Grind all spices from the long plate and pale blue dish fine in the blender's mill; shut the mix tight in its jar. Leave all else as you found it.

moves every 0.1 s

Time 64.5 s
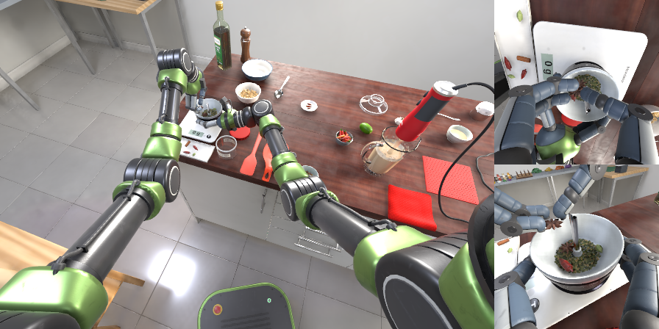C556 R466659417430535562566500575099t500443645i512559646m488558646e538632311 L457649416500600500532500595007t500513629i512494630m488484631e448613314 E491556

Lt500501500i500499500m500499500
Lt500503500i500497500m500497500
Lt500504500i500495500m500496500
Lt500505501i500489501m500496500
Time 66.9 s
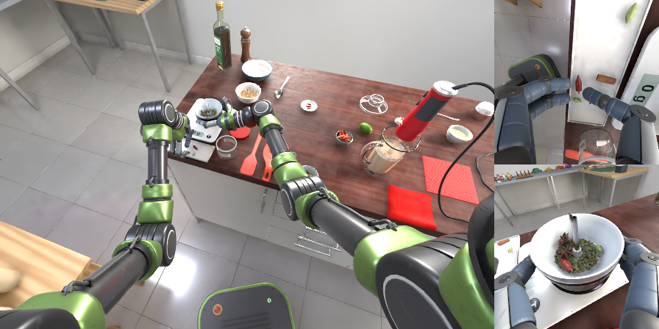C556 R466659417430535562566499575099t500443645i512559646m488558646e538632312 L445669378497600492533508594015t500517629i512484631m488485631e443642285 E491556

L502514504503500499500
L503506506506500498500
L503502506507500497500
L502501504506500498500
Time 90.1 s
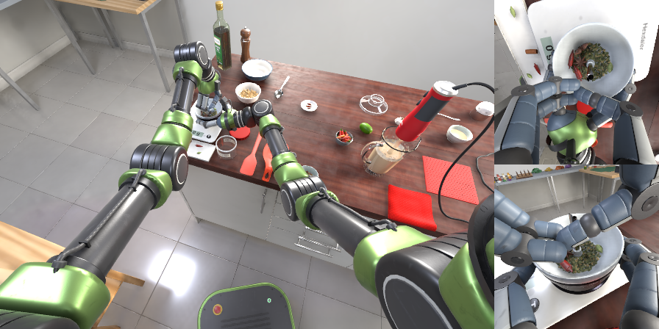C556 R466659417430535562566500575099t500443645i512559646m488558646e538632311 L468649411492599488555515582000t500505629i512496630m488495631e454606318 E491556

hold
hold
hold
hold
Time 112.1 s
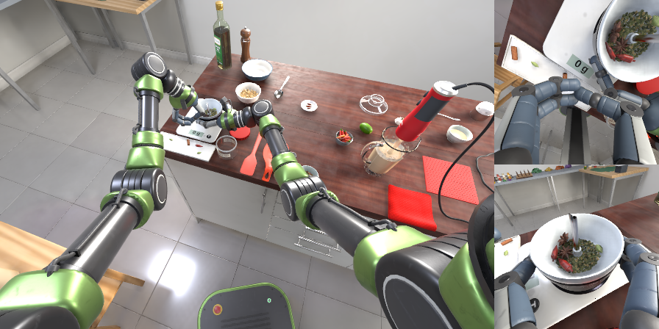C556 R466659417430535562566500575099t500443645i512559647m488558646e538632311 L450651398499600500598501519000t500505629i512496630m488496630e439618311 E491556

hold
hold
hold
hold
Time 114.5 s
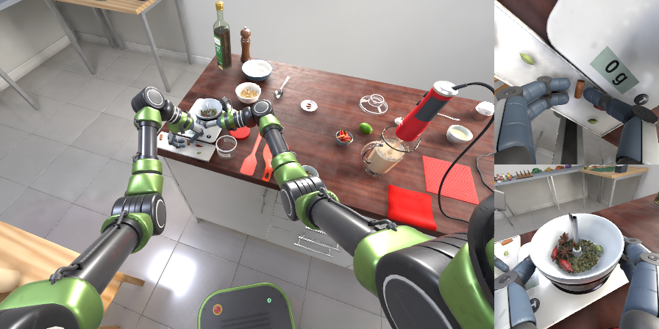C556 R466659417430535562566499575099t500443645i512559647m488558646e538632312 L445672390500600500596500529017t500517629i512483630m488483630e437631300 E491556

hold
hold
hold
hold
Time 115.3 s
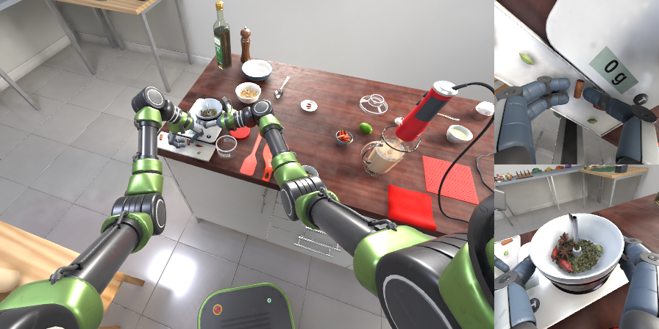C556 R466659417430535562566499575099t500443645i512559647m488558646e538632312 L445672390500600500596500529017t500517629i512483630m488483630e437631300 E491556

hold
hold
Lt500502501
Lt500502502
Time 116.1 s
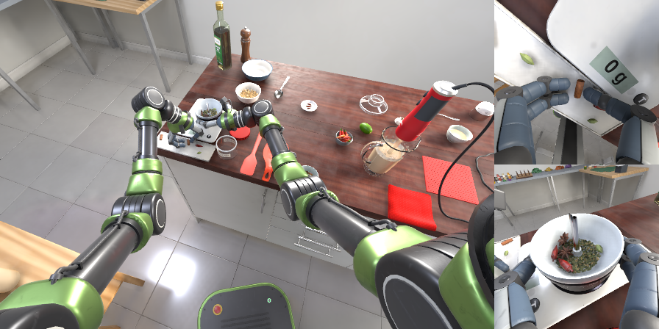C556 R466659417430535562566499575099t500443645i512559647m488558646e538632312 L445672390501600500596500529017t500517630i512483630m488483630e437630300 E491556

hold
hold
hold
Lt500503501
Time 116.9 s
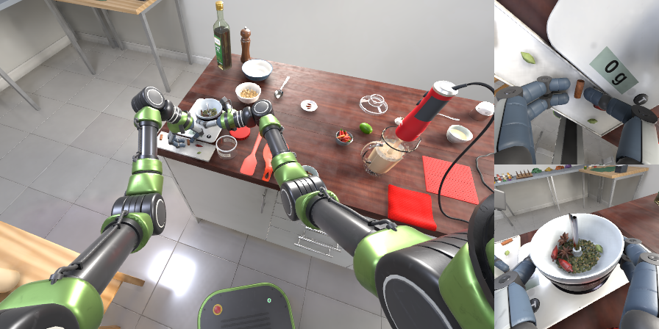C556 R466659417430535562566499575099t500443645i512559647m488558646e538632312 L445672390501600500596500529018t500518629i512483630m488483630e437630300 E491556

hold
hold
hold
hold
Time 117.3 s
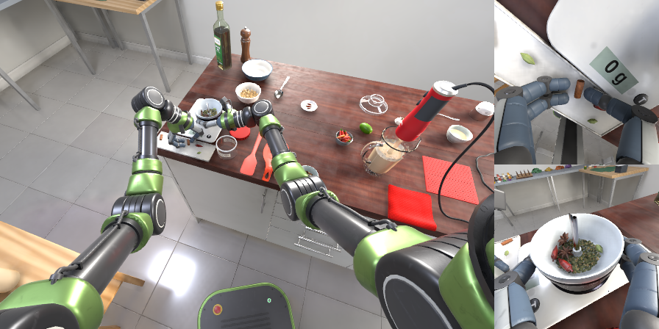C556 R466659417430535562566499575099t500443645i512559647m488558646e538632312 L445672390501600500596500529018t500518629i512483630m488483630e437630300 E491556

hold
hold
hold
Lt500501501
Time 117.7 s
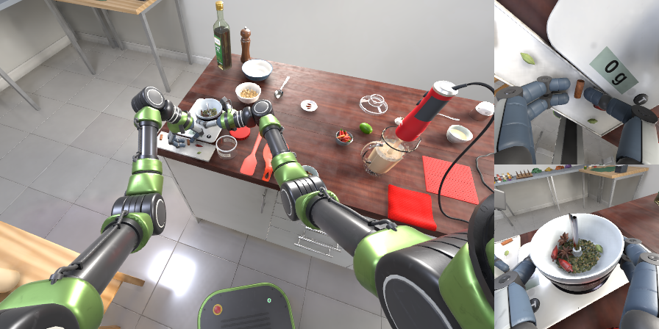C556 R466659417430535562566499575099t500443645i512559647m488558646e538632312 L445672390501600500596500529018t500518629i512483630m488483630e437630300 E491556

hold
Lt500501502
hold
hold
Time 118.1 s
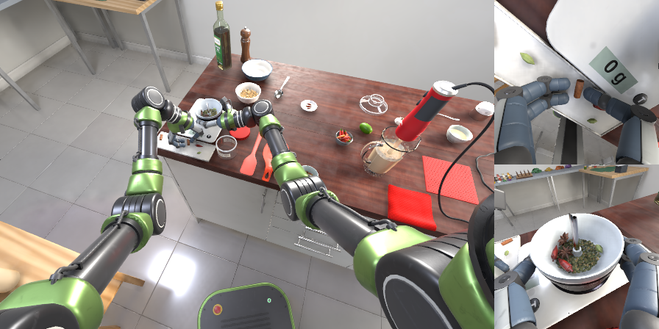C556 R466659417430535562566499575099t500443645i512559647m488558646e538632312 L445672390501600500596499529017t500517630i512483630m488483630e437630300 E491556

hold
Lt500502501
Rt500528500i500477501m500474501
hold
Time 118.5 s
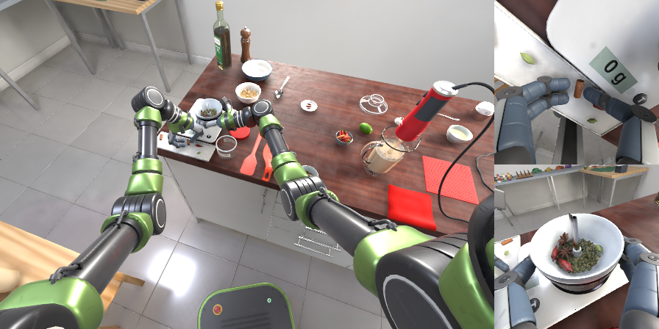C556 R466659417430535562566499575099t500443645i512559647m488558646e538632312 L445672390501600500596499529017t500518630i512483630m488483630e437630300 E491556

hold
hold
L499501499500503501500t500500501i500501500m500501500
L498501500500506501500t500498499
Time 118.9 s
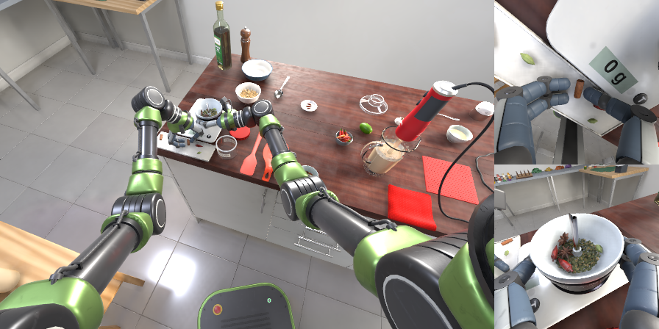C556 R466659417430535562566499575099t500443645i512559647m488558646e538632312 L445672390500600500596500528017t500518630i512484630m488483630e437630300 E491556

L498501500500507500500t500496498i500503499m500503499
L498501500500507500500t500499499i500501500m500501500
hold
L499499500t500502502
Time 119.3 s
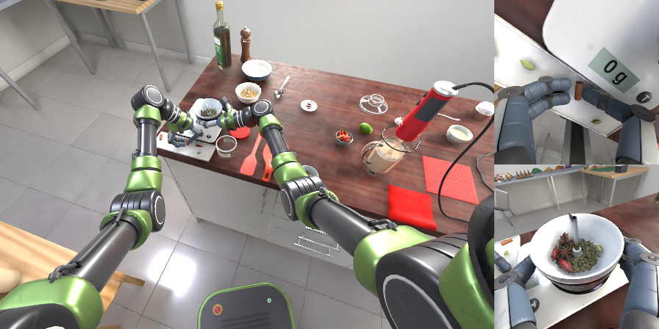C556 R466659417430535562566500575099t500443645i512559647m488558646e538632312 L444672391500600500598500521013t500515628i512485630m488485630e437629301 E491556

hold
hold
hold
Lt500502501
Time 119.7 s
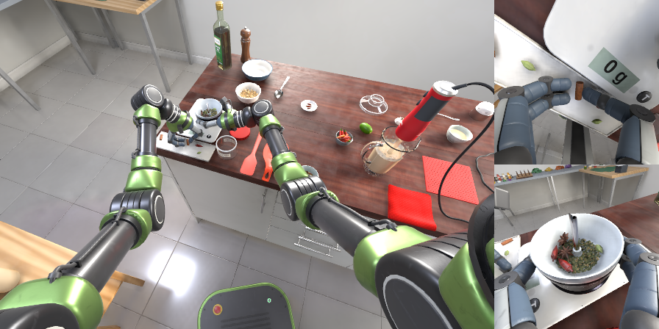C556 R466659417430535562566499575099t500443645i512559647m488558646e538632312 L444672391500600500598500521014t500516629i512485630m488485630e437629302 E491556

Lt500499501i500502500m500502500
Lt500496500i500505500m500504500
L500501499t500495500m500505500
L500502498t500495500i500505500m500505500
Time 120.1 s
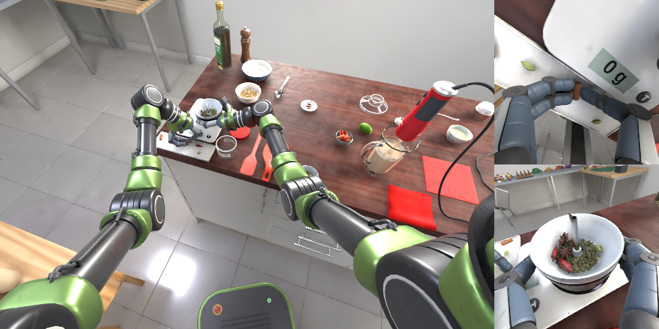C556 R466659417430535562566500575099t500443645i512559647m488558646e538632312 L444672391500600500598500521006t500512629i512489630m488488630e437629302 E491556

L500502498t500496500i500505500m500505500
L500502498t500501500i500500501m500500501
Lt500499499i500501499m500501499
Lt500497498i500502498m500502498
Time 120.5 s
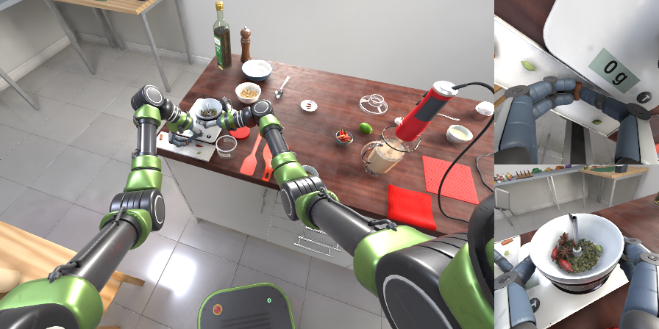C556 R466659417430535562566499575099t500443645i512559647m488558646e538632312 L444672391500600500598500521005t500511628i512490631m488489631e437629302 E491556

Lt500497499
hold
hold
hold
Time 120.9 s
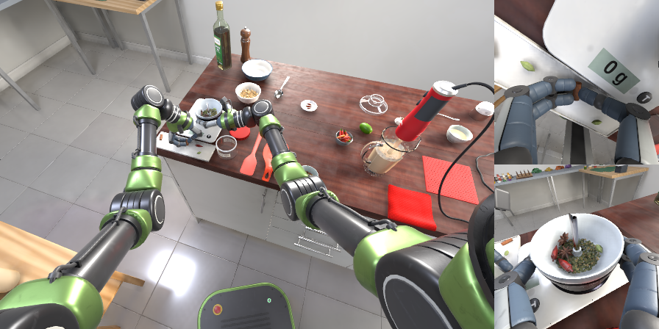C556 R466659417430535562566499575099t500443645i512559647m488558646e538632312 L444672391500600500598500521004t500511628i512490630m488490630e437629302 E491556

hold
L500500498
L500498498
L500496498
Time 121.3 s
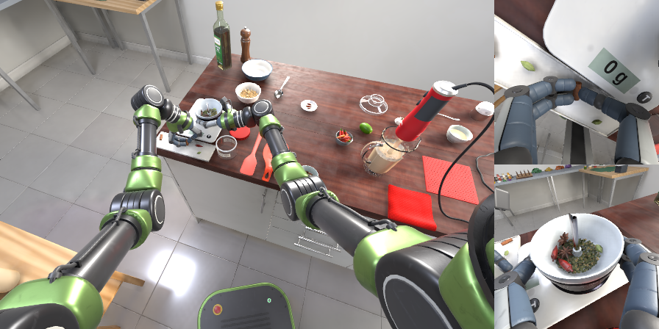C556 R466659417430535562566500575099t500443645i512559647m488558646e538632312 L444672391500600500598500521004t500511628i512490630m488490630e437629302 E491556

L500494499
L500491499
L501489499i500502499
L501491499t500498500m500501500
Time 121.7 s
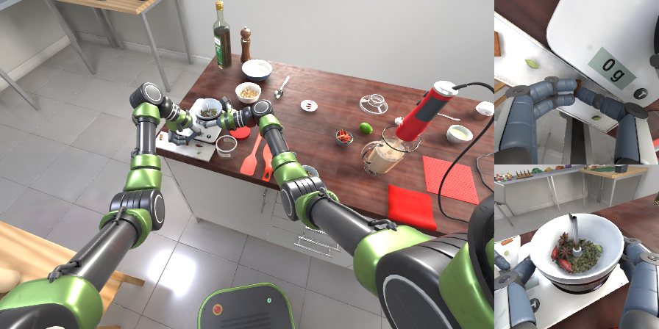C556 R466659417430535562566499575099t500443645i512559647m488558646e538632312 L444670391500600500598500521000t500509628i512492629m488491629e437628302 E491556

L501494499t500498499i500502500m500502500
Lt500497502i500503502m500503502
hold
Lt500502502i500499501m500499501
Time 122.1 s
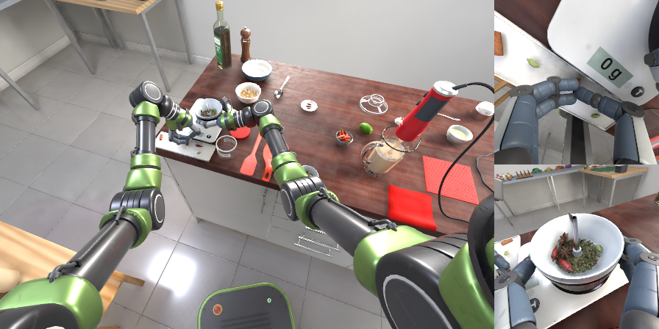C556 R466659417430535562566500575099t500443645i512559647m488558646e538632312 L444669391500600500598500521000t500506629i512494631m488494631e437628302 E491556

Lt500498499i500502499m500502499
Lt500496497i500504498m500504498
Lt500494497i500505498m500505498
Li500504498m500504498
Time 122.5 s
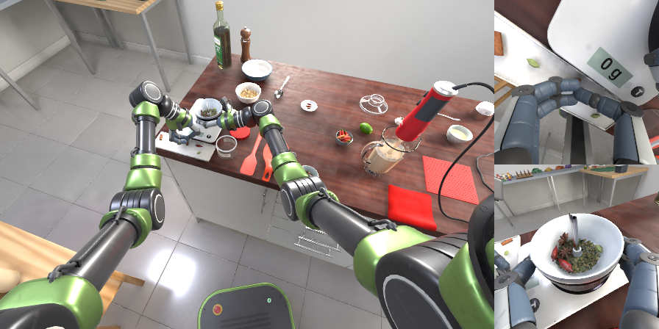C556 R466659417430535562566500575099t500443645i512559647m488558646e538632312 L444669391500600500598500521000t500504628i512496630m488496630e437628302 E491556

Lt500499500i500501500m500501500
hold
hold
hold
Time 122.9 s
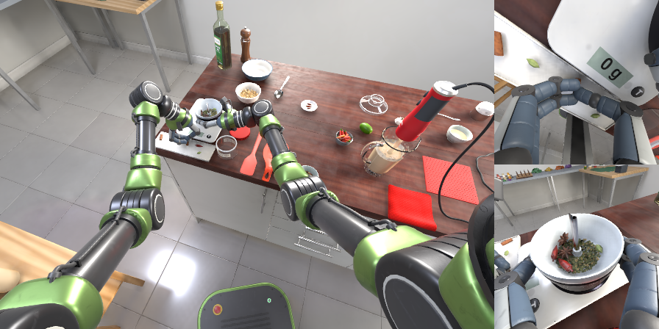C556 R466659417430535562566499575099t500443645i512559647m488558646e538632312 L444669391500600500598500521000t500505629i512496630m488495630e437628302 E491556

hold
hold
hold
hold
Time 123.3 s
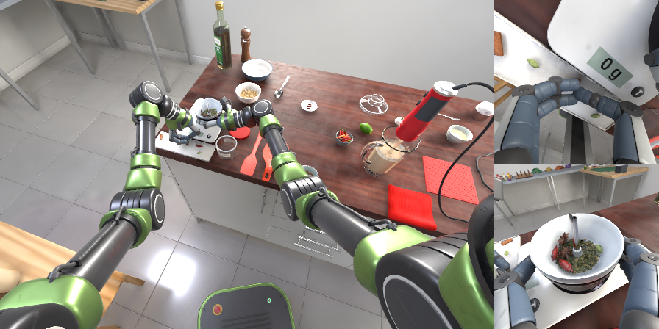C556 R466659417430535562566500575099t500443645i512559647m488558646e538632312 L444669391500600500598500521000t500505629i512496630m488495630e437628302 E491556

hold
hold
hold
hold
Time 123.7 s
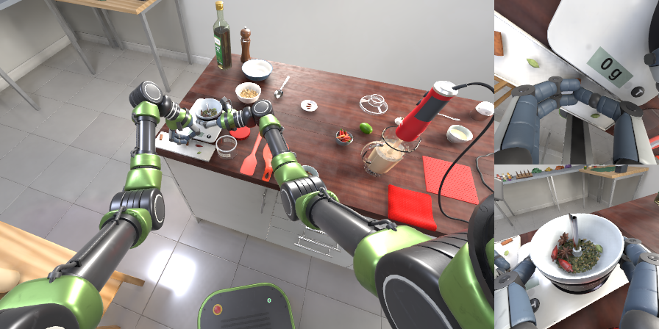C556 R466659417430535562566500575099t500443645i512559647m488558646e538632312 L444669391500600500598500521000t500505629i512496630m488495630e437628302 E491556

hold
hold
hold
hold
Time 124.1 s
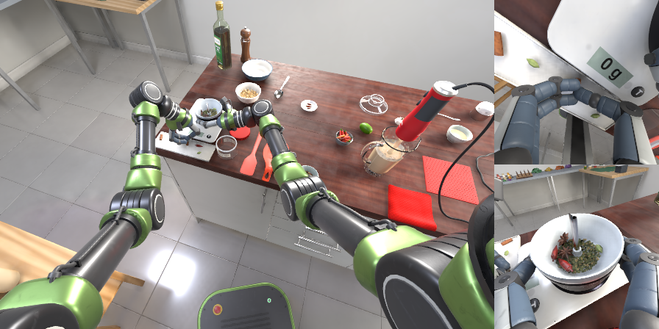C556 R466659417430535562566500575099t500443645i512559647m488558646e538632312 L444669391500600500598500521000t500505629i512496630m488495630e437628302 E491556

hold
hold
hold
hold
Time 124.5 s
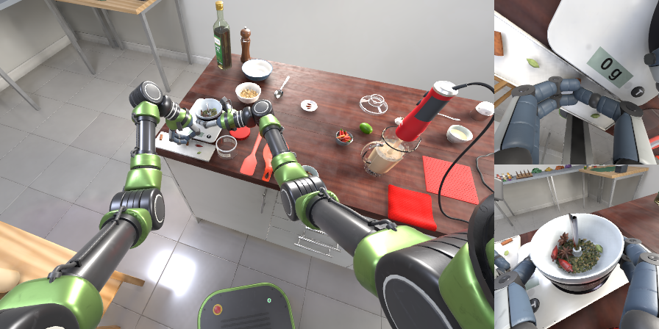C556 R466659417430535562566500575099t500443645i512559647m488558646e538632312 L444669391500600500598500521000t500505629i512496630m488495630e437628302 E491556

hold
hold
hold
hold
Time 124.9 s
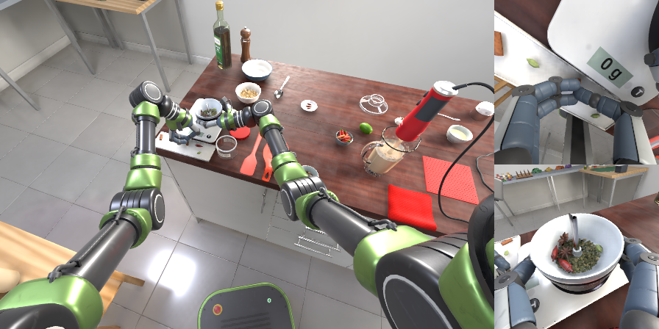C556 R466659417430535562566499575099t500443645i512559647m488558646e538632312 L444669391500600500598500521000t500505629i512496630m488495630e437628302 E491556

hold
hold
hold
hold
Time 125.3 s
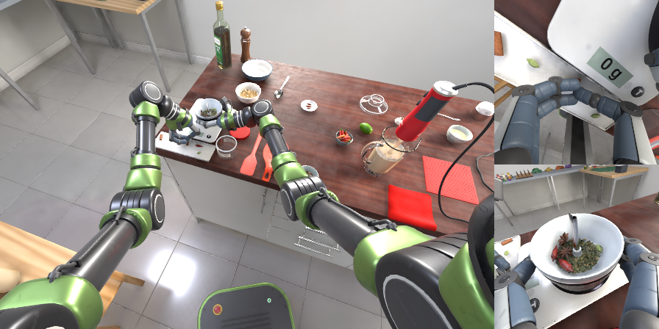C556 R466659417430535562566500575099t500443645i512559647m488558646e538632312 L444669391500600500598500521000t500505629i512496630m488495630e437628302 E491556

hold
hold
hold
hold
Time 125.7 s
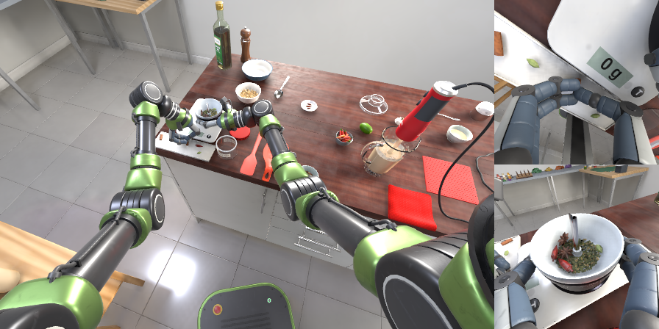C556 R466659417430535562566499575099t500443645i512559647m488558646e538632312 L444669391500600500598500521000t500505629i512496630m488495630e437628302 E491556

hold
hold
hold
hold
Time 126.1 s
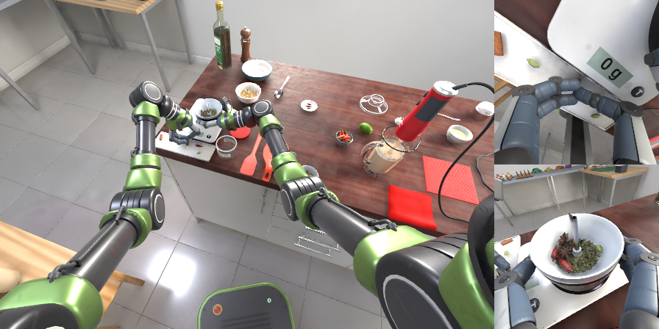C556 R466659417430535562566500575099t500443645i512559647m488558646e538632312 L444669391500600500598500521000t500505629i512496630m488495630e437628302 E491556

hold
L500496499t500501500i500500499m500499500
L500493499t500506500i500494500m500494500
L500490499t500512501i500489500m500489500
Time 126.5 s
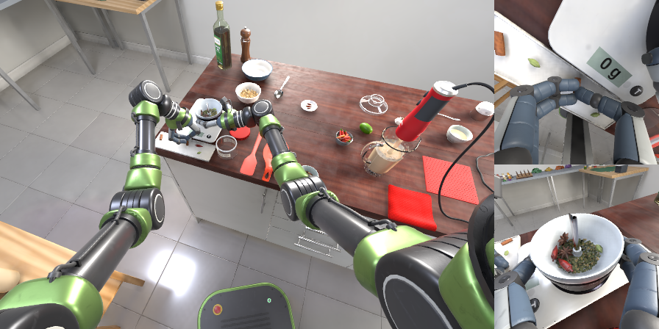C556 R466659417430535562566500575099t500443645i512559647m488558646e538632312 L444668391500600500598500521000t500508629i512493630m488493630e437628302 E491556

L501489498t500513501i500487501m500488501
Lm500491500
Li500495500m500495500
hold
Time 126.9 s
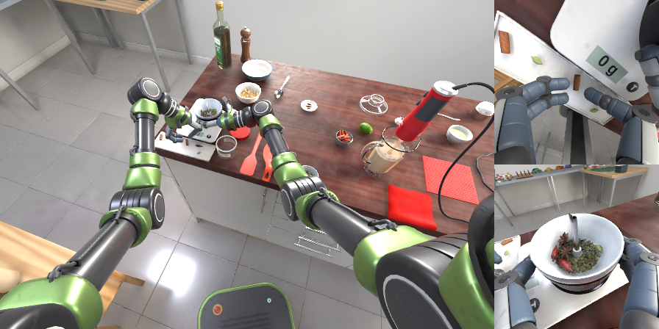C556 R466659417430535562566499575099t500443645i512559647m488558646e538632312 L444666391500600500598500521019t500519630i512483631m488483630e437628302 E491556

hold
hold
L500499499t500497502i500503501m500503501
hold
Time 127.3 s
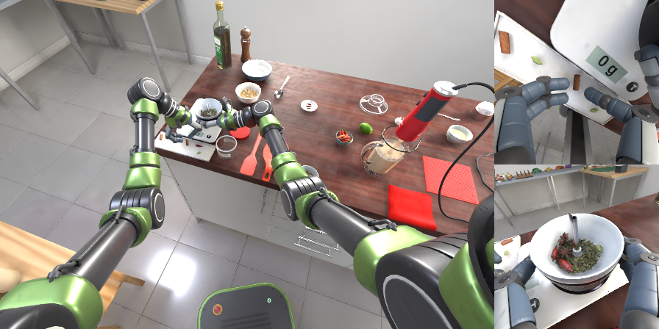C556 R466659417430535562566500575099t500443645i512559647m488558646e538632312 L444666391500600500598500521018t500518631i512483631m488483631e437628302 E491556

hold
Lt500497502i500503501m500503501
Lt500497502i500503501m500503501
hold
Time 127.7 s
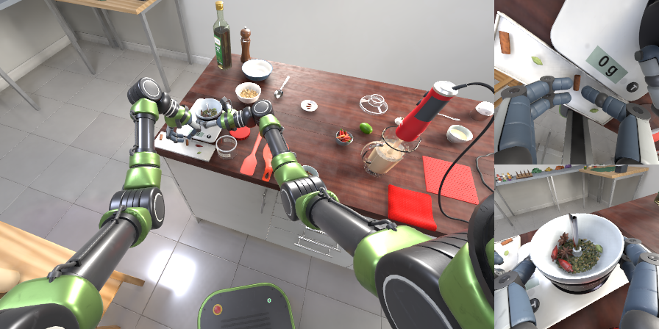C556 R466659417430535562566499575099t500443645i512559647m488558646e538632312 L444666391500600500598500521012t500515633i512486632m488486632e437628302 E491556

Lt500497502i500503501m500503501
Lt500497502i500503501m500503501
hold
Lt500497502i500503501m500503501
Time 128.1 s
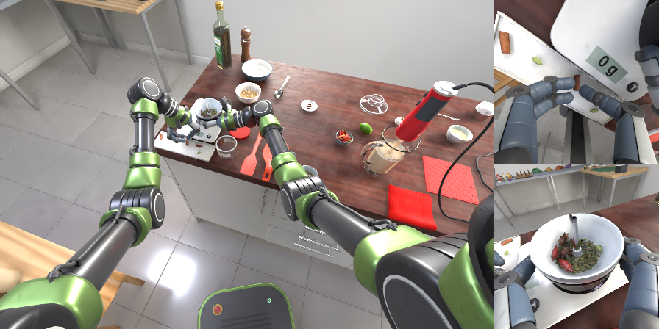C556 R466659417430535562566500575099t500443645i512559647m488558646e538632312 L444666391500600500598500521005t500512635i512489633m488489633e437628302 E491556

Lt500497502i500503501m500503501
hold
Lt500499502i500503501m500503501
Lt500501503i500503501m500503501
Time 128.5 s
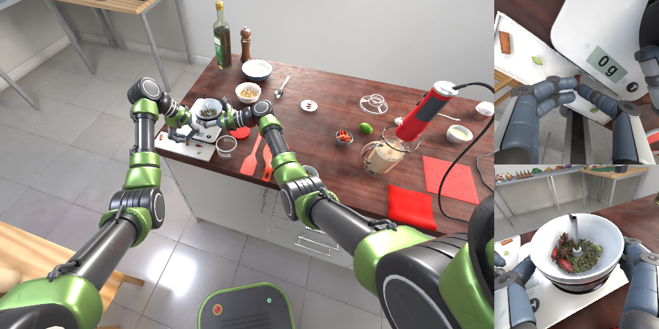C556 R466659417430535562566500575099t500443645i512559647m488558646e538632312 L444666391500600500598500521000t500509637i512492634m488492634e437628302 E491556

hold
Lt500503502i500501501m500501501
Lt500504503i500499502m500500502
Lm500499502
